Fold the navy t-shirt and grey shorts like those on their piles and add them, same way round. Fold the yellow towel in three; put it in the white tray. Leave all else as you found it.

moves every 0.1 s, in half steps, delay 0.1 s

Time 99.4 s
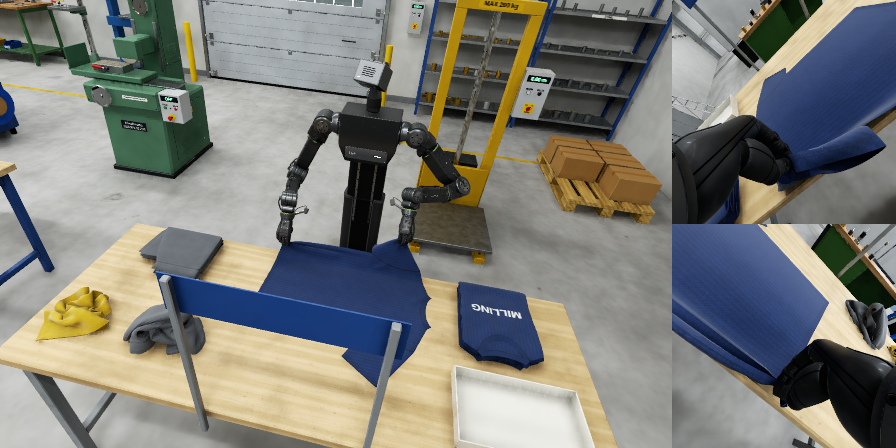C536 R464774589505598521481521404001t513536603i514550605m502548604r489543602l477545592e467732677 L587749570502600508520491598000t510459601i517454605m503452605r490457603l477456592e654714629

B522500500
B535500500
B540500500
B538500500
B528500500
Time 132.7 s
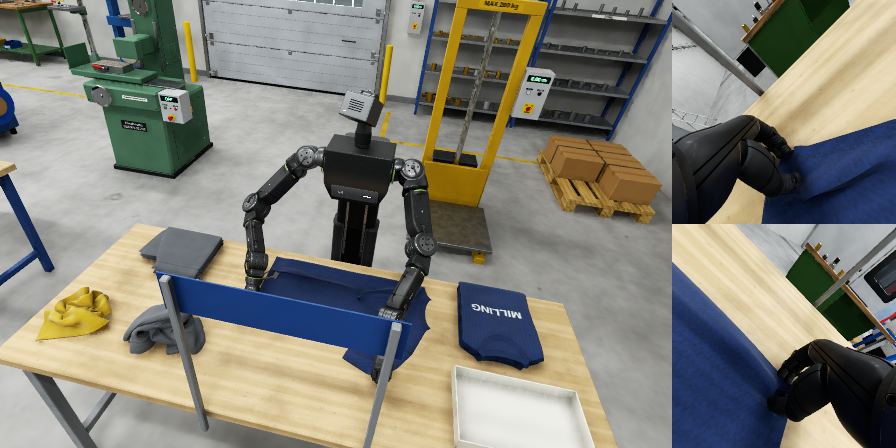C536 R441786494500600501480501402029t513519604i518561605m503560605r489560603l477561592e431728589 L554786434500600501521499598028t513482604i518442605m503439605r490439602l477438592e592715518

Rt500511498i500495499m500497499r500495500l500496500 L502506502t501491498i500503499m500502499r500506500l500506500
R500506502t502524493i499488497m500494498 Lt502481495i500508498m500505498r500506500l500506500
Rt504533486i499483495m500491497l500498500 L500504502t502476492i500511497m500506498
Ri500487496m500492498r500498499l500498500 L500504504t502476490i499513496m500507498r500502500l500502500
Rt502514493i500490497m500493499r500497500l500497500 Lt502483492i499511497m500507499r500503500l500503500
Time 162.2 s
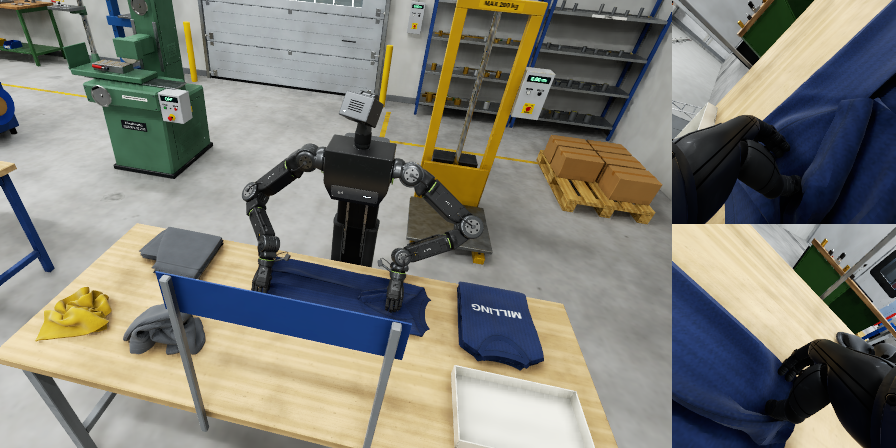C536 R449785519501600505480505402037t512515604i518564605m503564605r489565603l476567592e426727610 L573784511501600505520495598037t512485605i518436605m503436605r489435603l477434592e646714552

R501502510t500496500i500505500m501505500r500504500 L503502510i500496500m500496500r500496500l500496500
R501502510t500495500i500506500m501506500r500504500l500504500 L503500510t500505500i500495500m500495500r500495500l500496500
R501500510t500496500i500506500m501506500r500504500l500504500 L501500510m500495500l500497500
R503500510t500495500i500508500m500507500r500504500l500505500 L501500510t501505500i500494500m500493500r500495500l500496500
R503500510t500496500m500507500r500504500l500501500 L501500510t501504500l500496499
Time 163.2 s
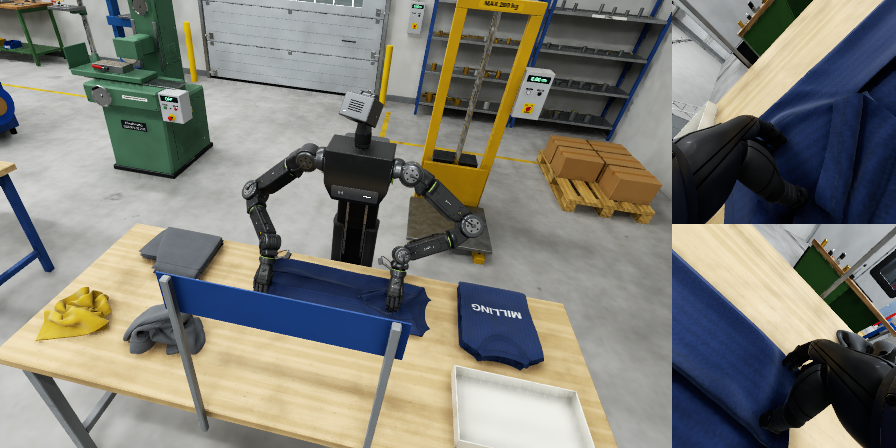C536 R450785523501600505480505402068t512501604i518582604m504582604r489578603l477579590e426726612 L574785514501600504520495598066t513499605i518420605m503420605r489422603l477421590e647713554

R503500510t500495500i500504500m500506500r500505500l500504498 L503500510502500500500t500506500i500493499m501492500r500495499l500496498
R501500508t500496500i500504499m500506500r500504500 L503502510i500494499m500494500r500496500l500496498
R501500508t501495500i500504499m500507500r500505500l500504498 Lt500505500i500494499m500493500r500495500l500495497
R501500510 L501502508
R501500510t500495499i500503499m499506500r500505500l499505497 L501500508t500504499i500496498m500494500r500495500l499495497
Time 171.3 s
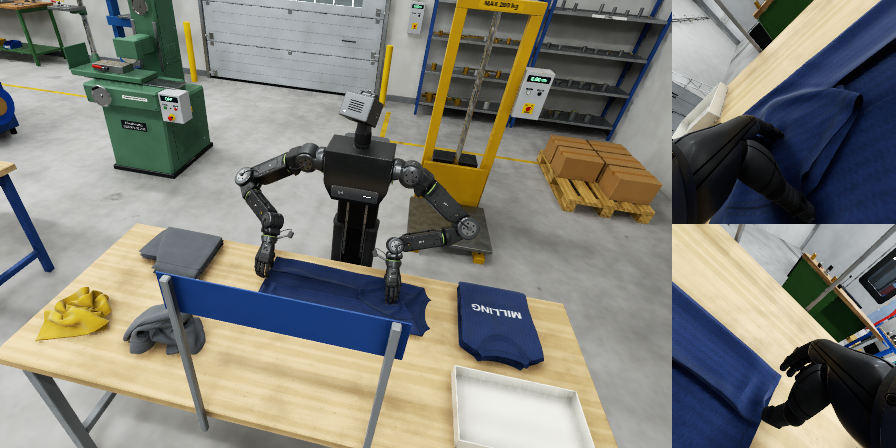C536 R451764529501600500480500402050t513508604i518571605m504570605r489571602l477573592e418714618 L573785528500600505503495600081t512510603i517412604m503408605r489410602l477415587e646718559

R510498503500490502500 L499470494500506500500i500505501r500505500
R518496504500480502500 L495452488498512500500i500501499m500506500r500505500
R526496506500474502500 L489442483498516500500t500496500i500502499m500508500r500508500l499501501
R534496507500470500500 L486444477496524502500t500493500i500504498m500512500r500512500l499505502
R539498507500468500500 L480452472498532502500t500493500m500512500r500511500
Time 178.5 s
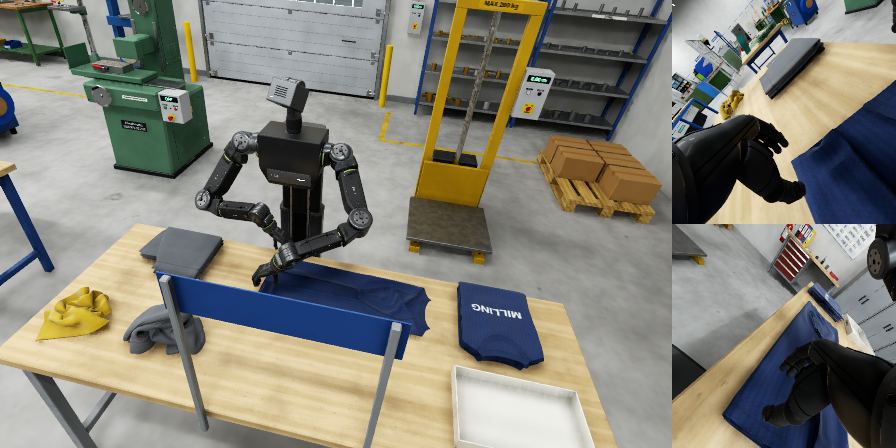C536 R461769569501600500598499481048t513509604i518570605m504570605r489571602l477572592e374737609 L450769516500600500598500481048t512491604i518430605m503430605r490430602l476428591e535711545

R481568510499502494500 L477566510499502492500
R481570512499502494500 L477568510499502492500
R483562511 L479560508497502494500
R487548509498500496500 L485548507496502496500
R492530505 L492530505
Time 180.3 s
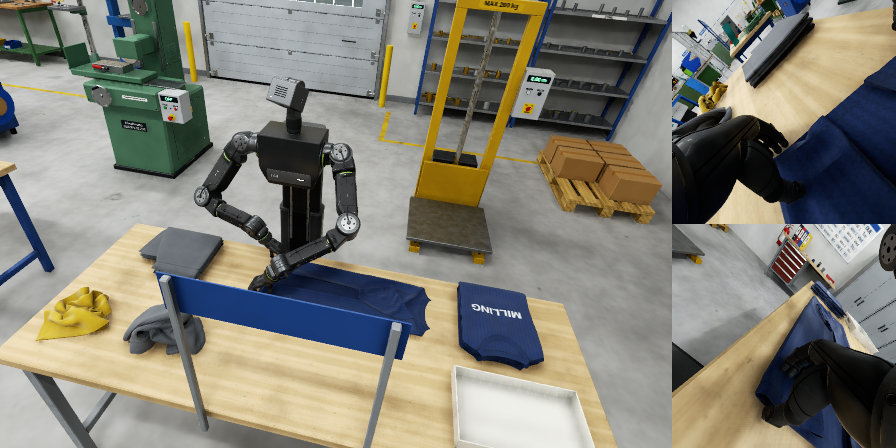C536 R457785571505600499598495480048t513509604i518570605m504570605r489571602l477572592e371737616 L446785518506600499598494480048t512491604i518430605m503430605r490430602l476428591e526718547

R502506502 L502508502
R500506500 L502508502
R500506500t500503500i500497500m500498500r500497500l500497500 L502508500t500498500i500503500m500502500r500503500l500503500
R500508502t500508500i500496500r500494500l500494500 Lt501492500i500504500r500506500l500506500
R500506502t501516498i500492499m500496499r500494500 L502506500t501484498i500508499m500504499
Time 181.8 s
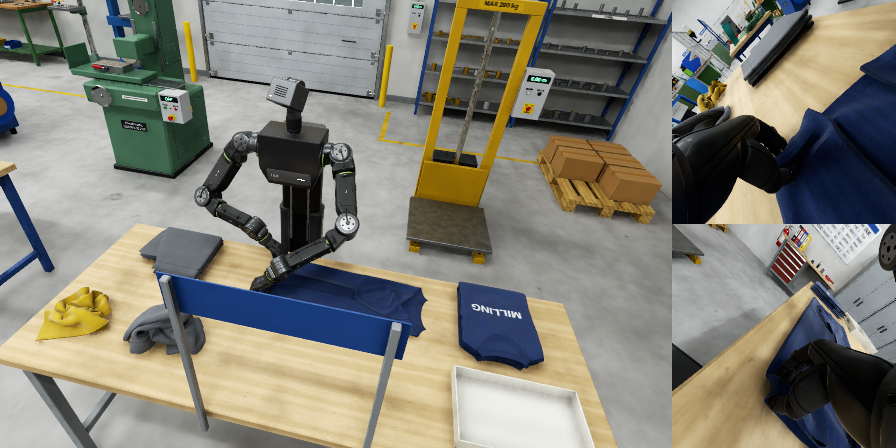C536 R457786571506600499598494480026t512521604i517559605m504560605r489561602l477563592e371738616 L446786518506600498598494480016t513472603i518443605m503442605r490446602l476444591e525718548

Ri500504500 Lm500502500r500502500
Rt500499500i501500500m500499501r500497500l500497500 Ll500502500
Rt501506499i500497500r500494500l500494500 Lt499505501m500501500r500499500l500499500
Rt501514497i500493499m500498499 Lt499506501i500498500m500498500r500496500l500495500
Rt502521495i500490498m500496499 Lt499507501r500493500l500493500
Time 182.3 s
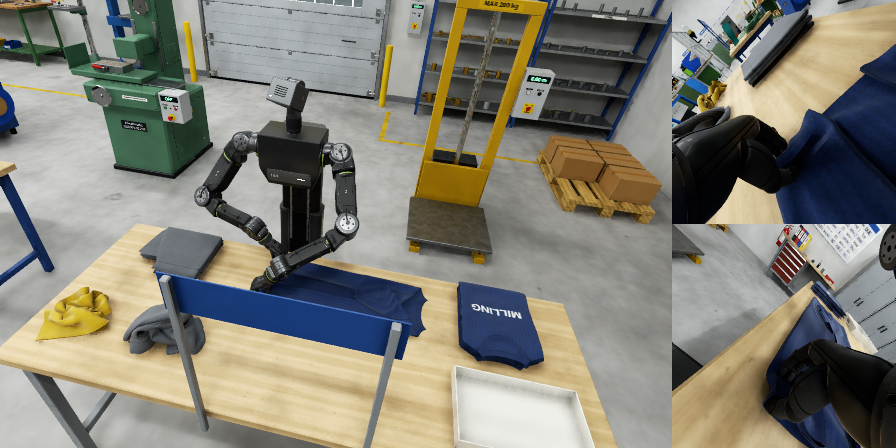C536 R457786571505600499598494480026t513521604i518559605m504560605r489558602l477559592e371738616 L446786518506600499598494480017t513473603i518444605m503444605r490447602l476445591e525718548

R500504502i500491498m500496499r500498500l500498500 Lt500507501i500497500m500498500
Rt501507498r500498500l500498500 Lt500508501
R498504502t500503500i500494499m500497500r500497500l500497500 Lt500504501i500501500m500502500r500502500l500502500
R498506502t500501500i500495499r500497500l500497500 Lt500496500i500503500r500506500l500506500
Rt500500501i500496500r500497500l500497500 Lt501487498i500507499m500504499
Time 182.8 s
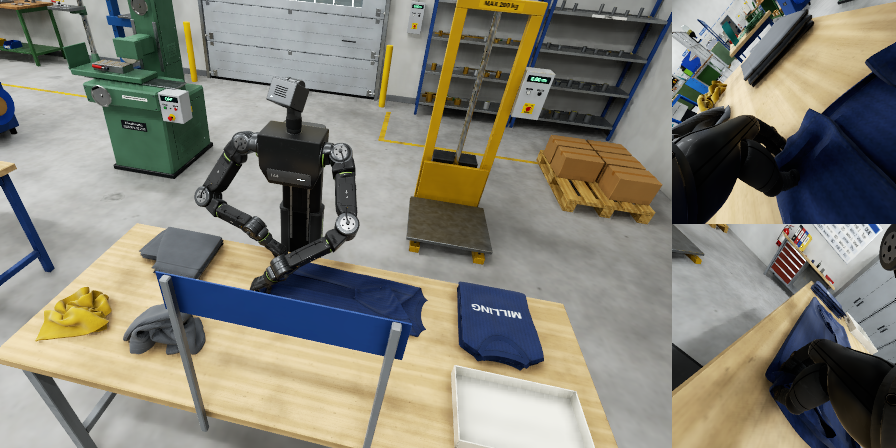C536 R457786571506600499598494480006t514535601i518554604m504555604r489554602l476555592e371738616 L446786518506600498598494480021t513477603i518442605m503442605r490442602l476441591e525718548

Rt500498501i500497500m500499501r500497500l500497500 Lt502481494i500510497m500505498
Rt500500501 Li500509497m500505498r500503500l501502500
Rt501507498i499493499m500497500r500498500 Lt501487495m500504499r500503500l501502500
R498506502t501510496i499492498m500497499l501499500
Rt501512495i499490497m500496499r500498500l501498500 Li499507499m500503500r500502500l500502500
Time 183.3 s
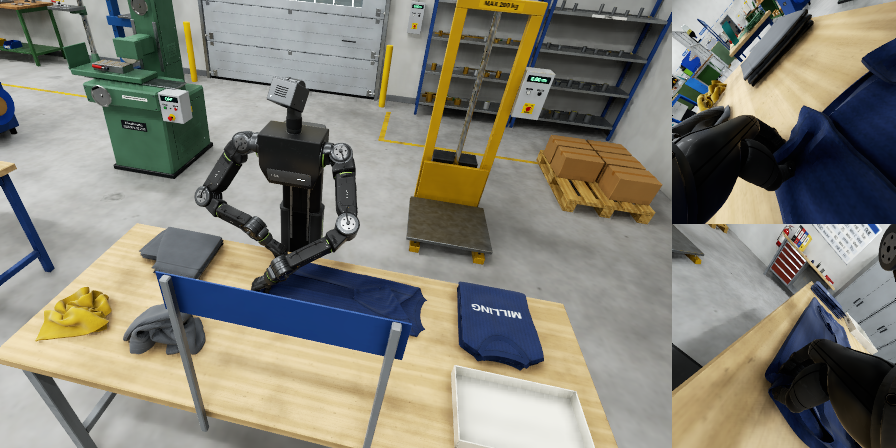C536 R457786571506600499598494480004t513536602i517552605m504552604r489550602l477551592e371738616 L446787518506600498598494480005t513466601i518449604m503448604r490449603l477447591e525718548

Ri500490497m500496499 L500504502t501489496
Lm500503499r500502500l500502500
Rt501512495i500490497m500496499r500498500l500499500 Lt501488496i500508498m500504499r500502499l500502500
Lt501487495r500503499l500502500
Rl500499500 Li500509497m500504499
Ri499489497m500496499l500499500 Lr500502500l500502500
Rt501513495
Rr500498500l500499500 Lt501486495m501504499
R496506502i500489496m500496499l500499500
Rt502514494i500488496m500495499l500499500 Li499510497r500501500
Rr500498499l500499500 Lt501486494m500505498r500502500l500501500
hold
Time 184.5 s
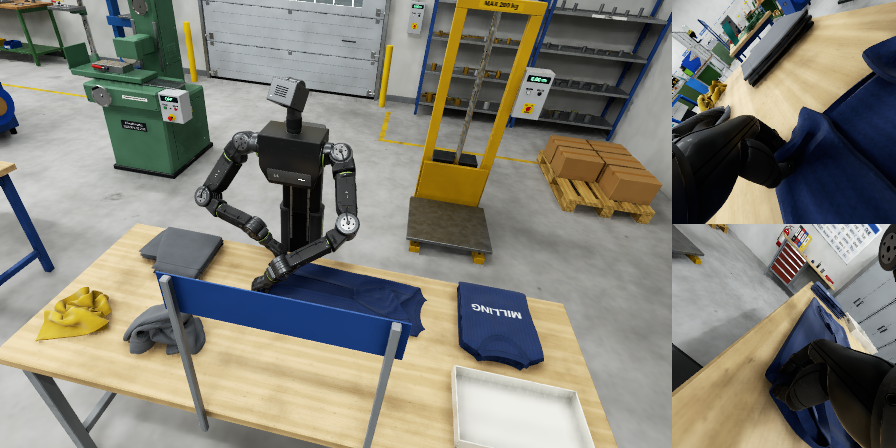C536 R457786571506600499598494480003t513535603i517551605m503550605r489546602l477547592e371738616 L446786518505600498598494480003t513466603i517449605m503450605r489454602l477453591e525718548

Rl500499500 Lt501485494
Li500511496
R498506500t501515493
R498504500 L500502502
R498496500 L502494502
R498482500502502504500 L504480500502500502500
R502464500501502506500 L506460499501500506500
R508446499501502508500i500488496m500495498r501498500 L510442499503500508500m500505498
R516432497503500510500 L516428499503500512500r500501500l500501500
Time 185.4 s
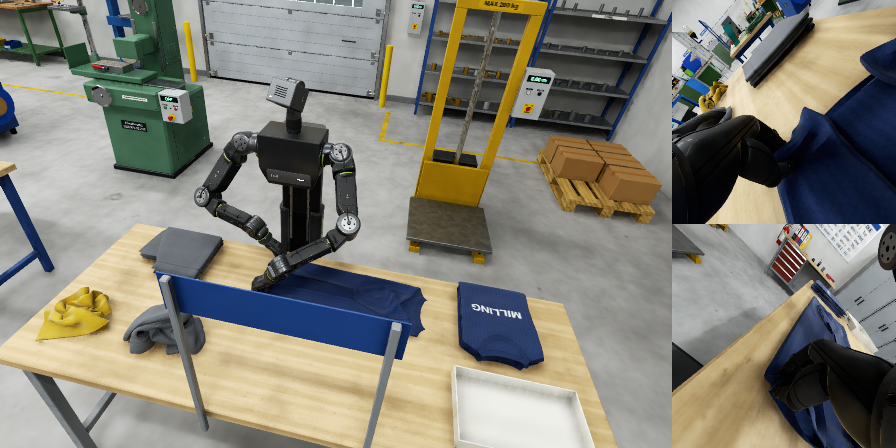C536 R457783570504600499598496479002t513535603i517550605m503550605r489546602l477547592e372737615 L446783517504600499598496480003t513465603i518449605m503450605r489454602l477453591e528717547

R520426496503500512500l500499500 L522422498503500514500
R529424494503500514500i499488496m501495498e524490432 L531420495505500516500
R537424491503500514500e524478410 L537422493504500518500
R547424490503500514500t501516493e530464390 L547424490504500520500
R555428489503500512500e539456381 L555428489504500520500
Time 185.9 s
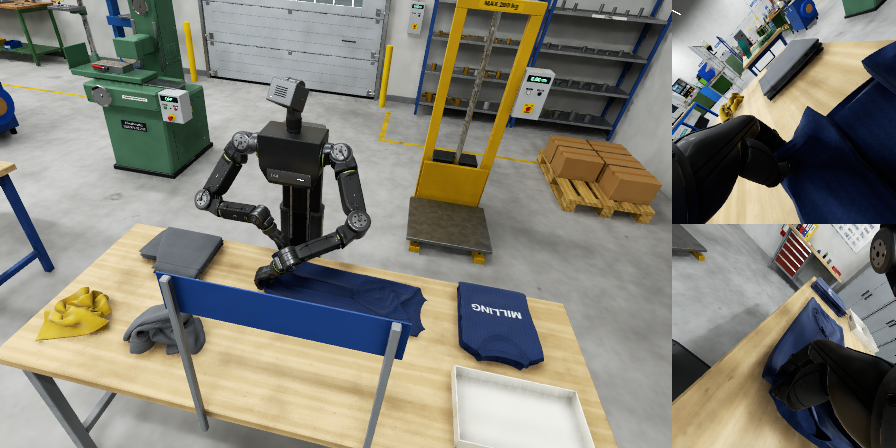C536 R462769569495600501598505479002t514535603i518550606m504549605r490545603l477546592e376735602 L451768516494600501598506480003t513465603i518449605m503450605r489454603l477454591e539713547

R559432487503500512500e545448379 L561434487504500518500
R559440487503500512500m500495498e548442384 L561442489505500516500
R553452491e545440400 L553452491503500514500
R543464492501500508500e537446421 L543464494503500510500
R528478496i499488495e524462450 L526478496
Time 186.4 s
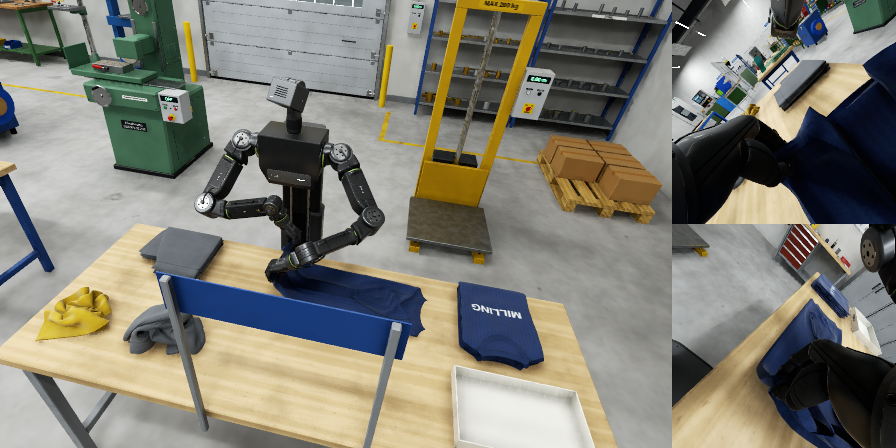C536 R472757566487599503597513479002t513535603i518550606m503549605r490545602l477546592e384725581 L462757514482598503596518480003t513465603i518449605m503450605r489454603l477454591e550710551

L514490499502500504500
hold
hold
hold
hold
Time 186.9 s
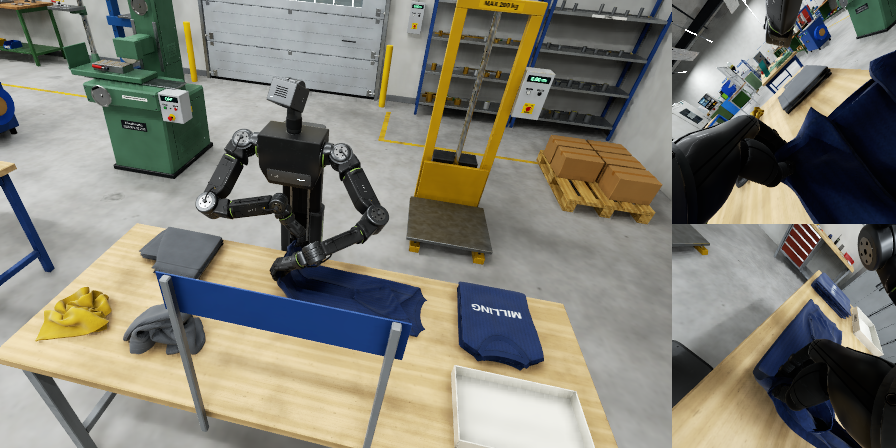C536 R475755566486599503597515479002t513534603i518549605m503549605r490545602l477546592e386722577 L464755513480598504596521481003t513465603i518449605m503450605r489454603l477454591e551710551

hold
hold
L498498504
hold
hold
L498498504
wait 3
B500504500
B501511500
B501520500
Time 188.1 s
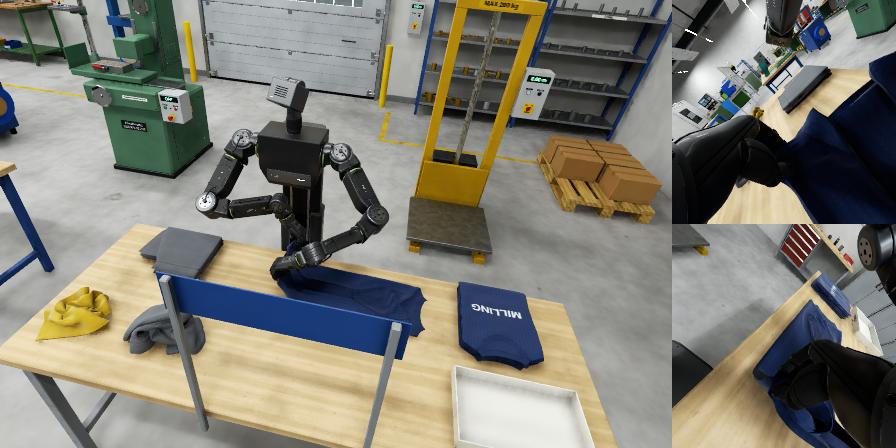C536 R476755566486599503597514479002t513534603i518549605m503549605r490545602l477546592e388722577 L465755513480598504596520480003t513465603i518449605m503450605r489454603l477454591e553710551

B501529500
B501537500
B502544500
B503550500
B503555500
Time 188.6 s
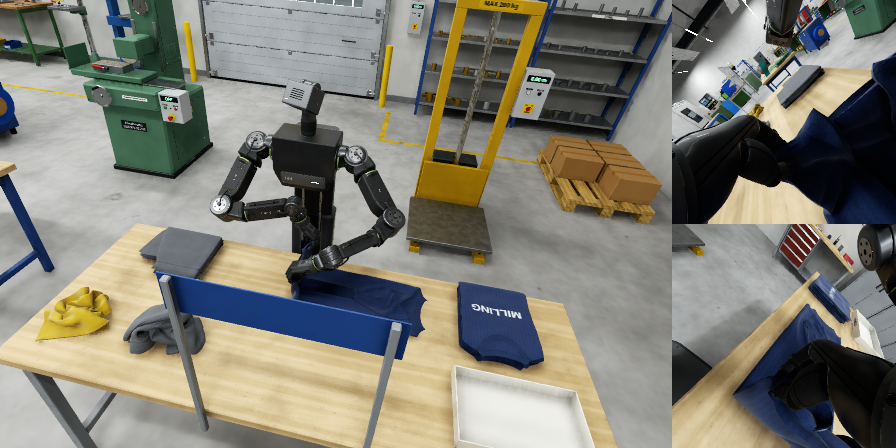C536 R496755561486599503597514479002t513534603i518549605m503549605r490545602l477546592e407722572 L485755509480598504596521481003t513465603i518449605m503450605r489454603l477454591e572710546

B503560500
B503564500
B503567500
B503568500
B503569500
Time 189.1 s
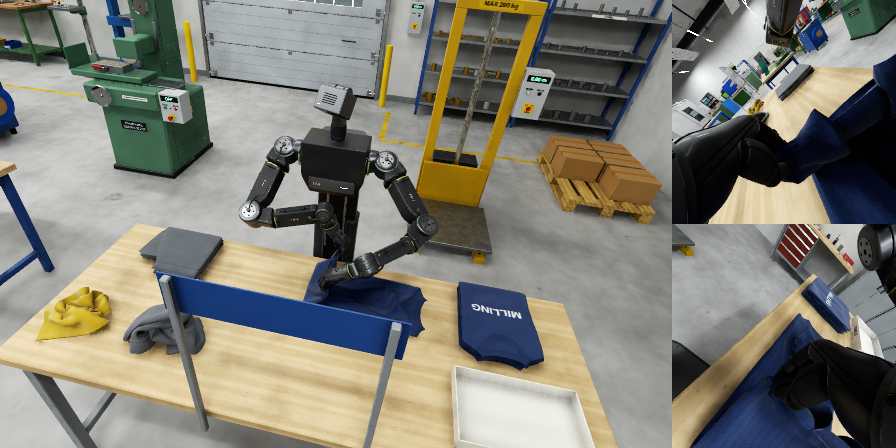C536 R528755553486599503597514479002t513534603i518549605m503549605r490545602l477546592e439722564 L517755500480598504596521480003t513465603i518449605m503450605r489454603l477454591e604710538

B503568500
B503566500
B503563500
B503560500
B503555500
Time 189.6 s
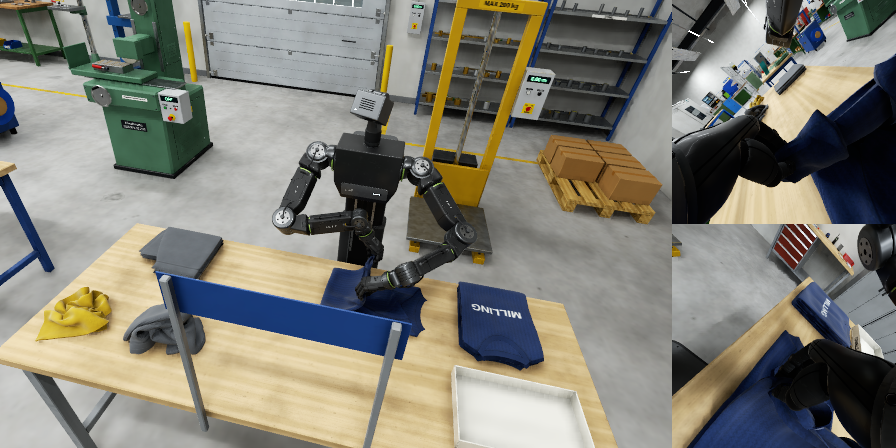C536 R560755545486599503597515479002t513534603i518549605m503549605r490545602l477546592e471722556 L549755492480598504596521481003t513465603i518449605m503450605r489454603l477454591e637710530

B502549500
B502542501
B501535500
R496498504 B501527500
B501519500
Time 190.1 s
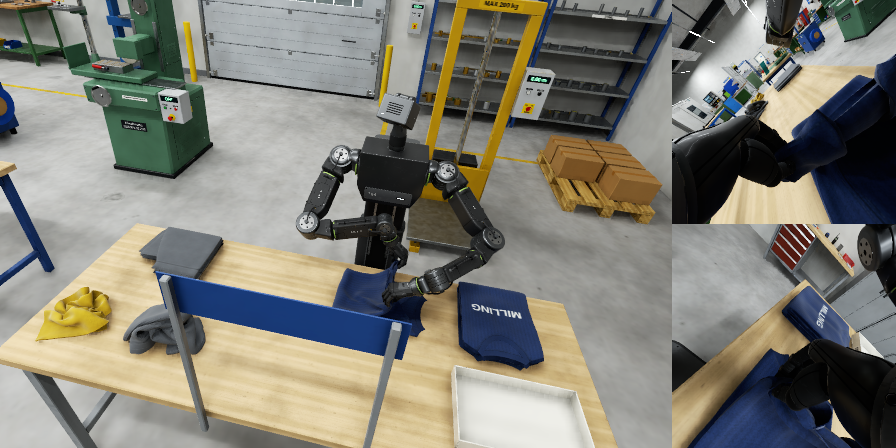C536 R581755540486599503597515479002t513534603i518549605m503549605r490545602l477546592e491722551 L570755487479598504596521481003t513465603i518449605m503450605r489454603l477454591e657710525

B501511500
hold
hold
hold
hold
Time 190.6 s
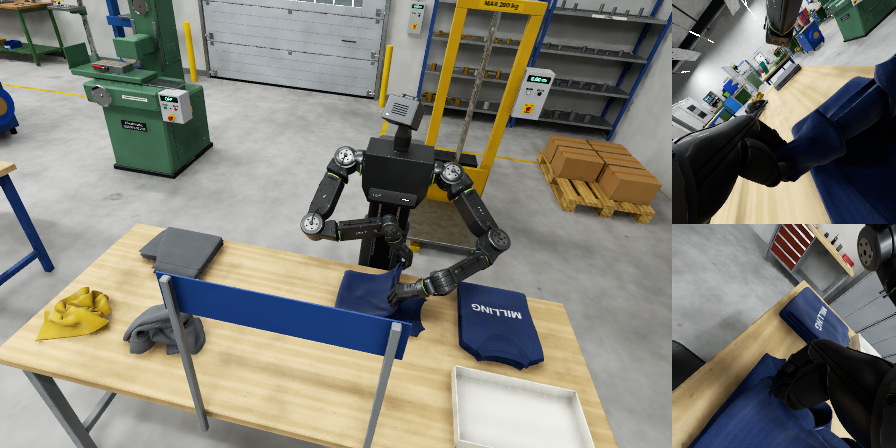C536 R583755539486599503597514479002t513534603i518549605m503549605r490545602l477546592e494722551 L572755487480598504596521480003t513465603i518449605m503450605r489454603l477454591e659710524

hold
hold
hold
hold
R508502501500500502500 L508502501500500502500
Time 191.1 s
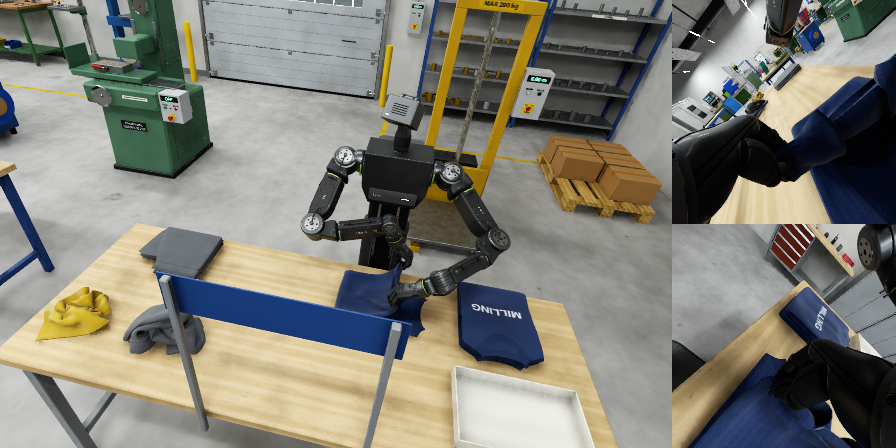C536 R583755539486599503597515479002t513534603i518549605m503549605r490545602l477546592e494722551 L572755487480598504596521481003t513465603i518449605m503450605r489454603l477454591e659710524

R518506500500500504500e520488482 L520506500501500506500
R534514497501500506500e535480467 L537516495503500512500
R545522494501500510500e548472460 L549524492502500518500
R553532493501500512500e561480463 L557534491504500522500
R553538493501498514500 L559540491504500524500
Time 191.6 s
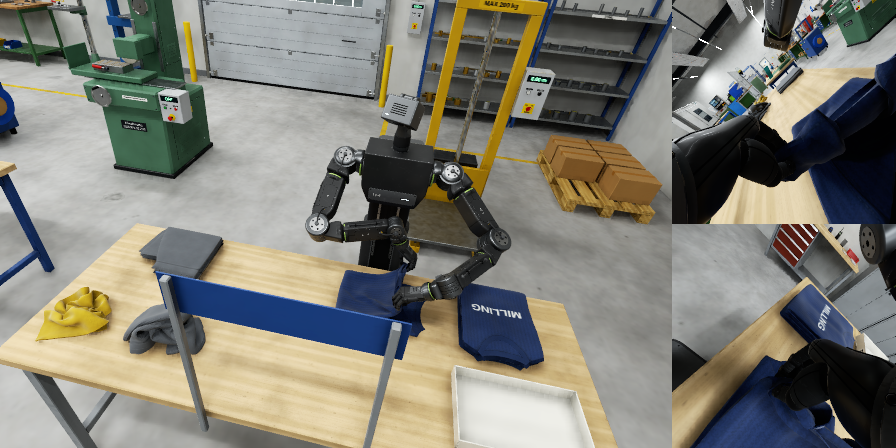C536 R589758538481598504596519480002t513534603i518549605m503549605r490545602l477546592e501719545 L578758485472596506594529481003t513465603i518449605m503450605r489454603l477454591e663712528

R551546494503498514500 L553548493504500524500
R545550494503500514500 L547554492504500522500
R539558495503500514500 L541560494504500522500
R533562495503500514500 L537564493504500520500
R528566496501500514500 L531566495502500518500
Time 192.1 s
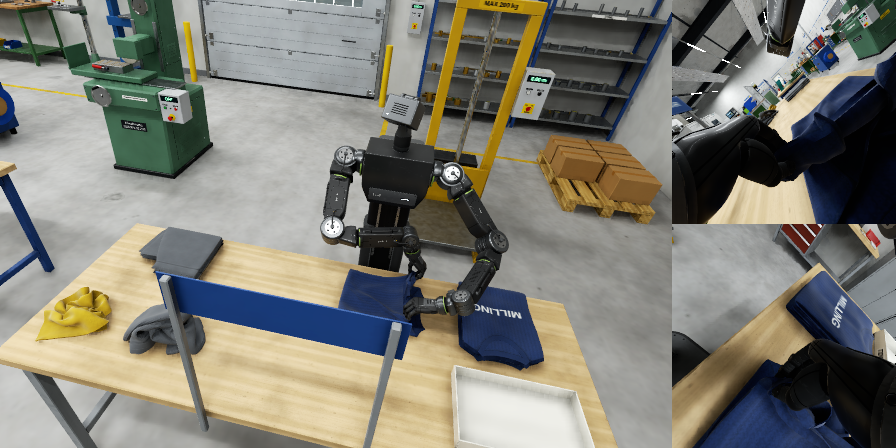C536 R598768536471596506594530481002t513534603i518549605m503549605r490545602l477546592e514720543 L587768483457590509588544482003t513465603i518449605m503450605r489454603l477454591e662719533

R522564498501500514500 L524564496503500516500
R516556499501500512500 L518556498503500514500
R510544501501500508500 L510546501503500510500
R504528502 L506528501501500506500
R500514502500500502500 L502514502
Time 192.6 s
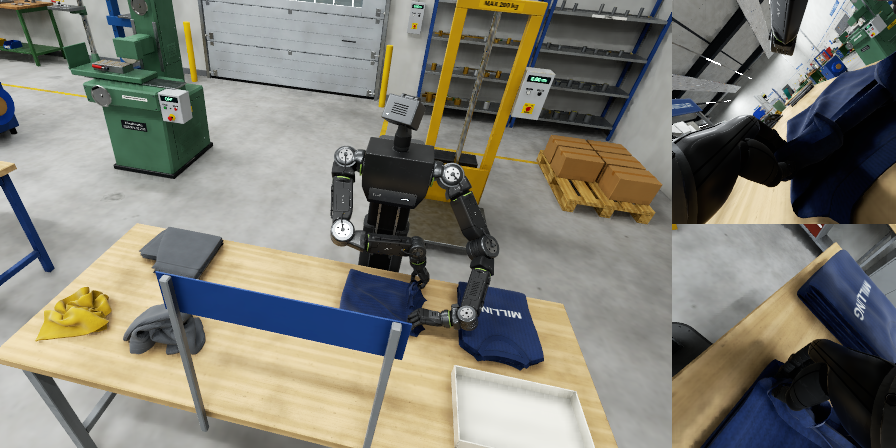C536 R601779536464593508591537481002t513534603i518549605m503549605r490545602l477546592e522723544 L591779483448585511583553483003t513465603i518449605m503450605r489454603l477454591e656725534

hold
hold
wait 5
Rt501515494i499491497m500497499r499500500l500501500 Lt501488495i500510497m501504499r500500499l500499500
Rt500504498i499498499m500502500r499506500l499506501 Lt500498499i500503499m500499500r500494500l499494501
Rt499491501i499506500m500508501r500509500l500511500 Lt499511501i500496500m500494500r500490500l499489501
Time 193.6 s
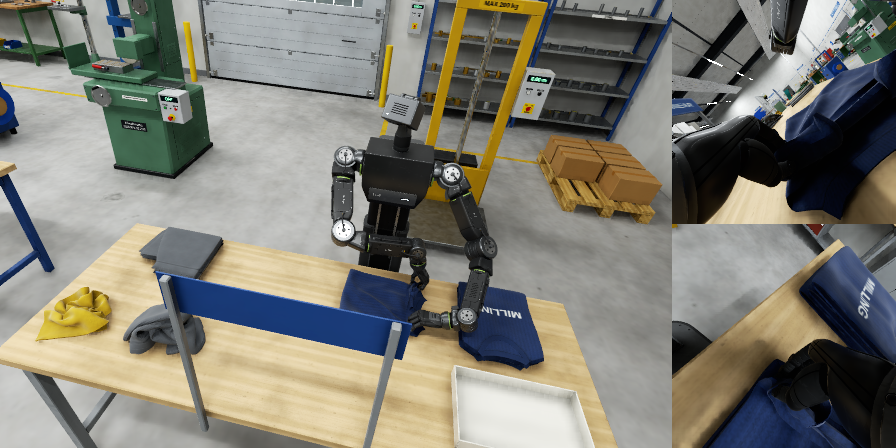C536 R601780536463593508591537481003t513534603i518549605m503549605r489547603l477548592e522723545 L591780483448585511583553483004t514465603i518448605m503449605r489452602l477452592e655725534

Rt499486501i500509500m500509500r501512500l500511500 Lt499515502i500493500m500492500r501493500l500491500
Rt499485501i500509500m500507500l501507499 Lt499515501i500492500r500492500l501494500
Rt500492500i500505500r500505500l500505500 Lt500507501i500496500l501495499
Rt500498500i500501500l500503500
Ll500498500
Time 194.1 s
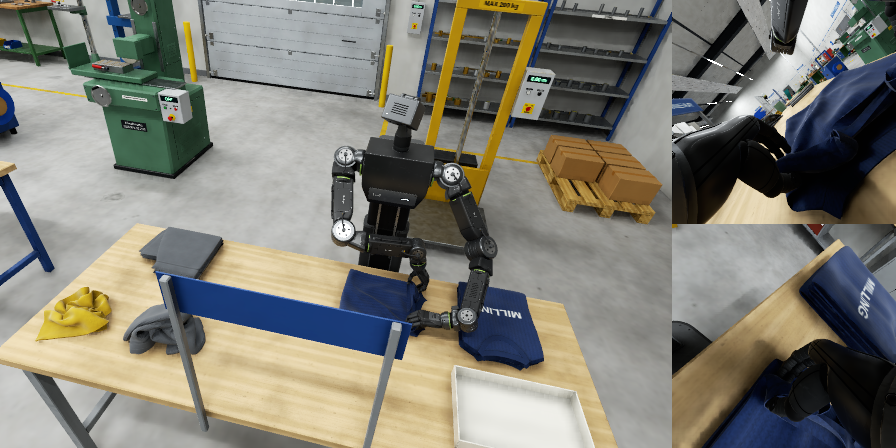C536 R601780536463593508591538481027t512520604i518559605m503559605r490559603l477560592e522723545 L591780483448585511583553483027t512481605i518441605m503441605r489441602l477440591e655725534

Lt500499500
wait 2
R508500501 L506500501498500498500
R520504498498500498500 L514502499498498496500
R535506495499500494500 L528504496497498492500
R545506492499500492500 L539506495497498488500
R551504492497500490500 L545504494495500486500
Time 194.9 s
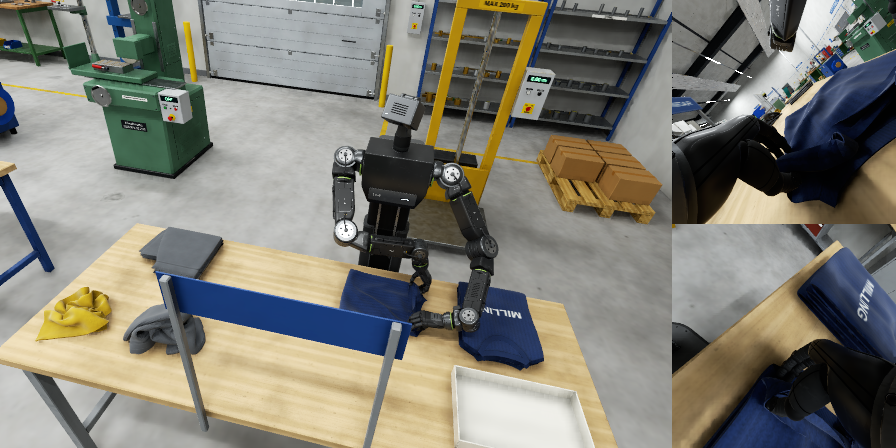C536 R605781535465593507591536481026t512520604i518558605m503559605r490559603l477561592e526724545 L595781482451587510585550483026t512480605i518441605m503441605r489441602l477439592e657724534

R553502493497502490500t500497500i500503500m500503500r500503500l500503500 L547500494496500482500t500503500i500498500m500498500r500498500l500497500e525478494
R549496494495508486500t500493500i500507500m500507500r500507500l500507500 L547494494494500477500t500507500i500493500m500493500r500493500l500493500e533472495
R541490494494516481500 L545488494494500475500
R533480495492524477500 L541480496494500471500
R524472496492528477500 L533470495494500471500t500501500i500499500m500499500r500499500
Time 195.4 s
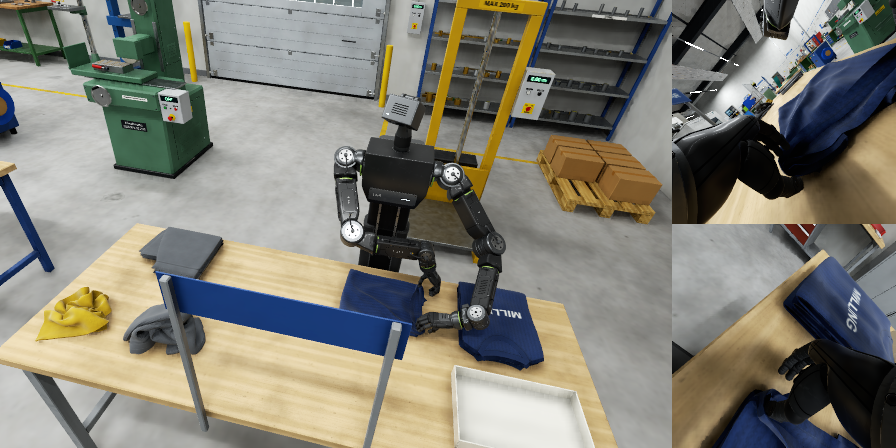C536 R615780533475597506593526474039t512514604i518565605m503566605r489565603l477567592e530725546 L604780480464593507591537481039t512486605i518435605m503434605r489434602l477433592e663719534

R514466499492530479500t500494500i500506500m500506500r500506500l500506500 L520464496494500473500t500506500i500495500m500495500r500495500l500494500
R504460502492530481500t500492500i500508500m500508500r500508500l500508500 L510460497496500478500t500508500i500492500m500492500r500492500
R494456503491532483500 L502456498496500480500
R484452505491532483500e465508505 L498452498498500482500
R473448508491532485500 L496446498497500484500l500499500
